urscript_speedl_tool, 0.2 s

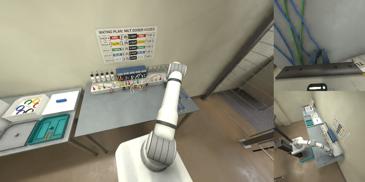R 338 735 748, 0 100 1, -99 0 12, 15. Base. Head -17 47. Camera 747, 0 73 68, 100 0 0

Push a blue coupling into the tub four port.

speedl(in_tool([0.000, 0.000, 0.000, 0.00, 0.00, 0.00]), a=5)
rq_move(250)
set_base([0.000, 0.000, 0.00])
set_head([0.00, 0.00])
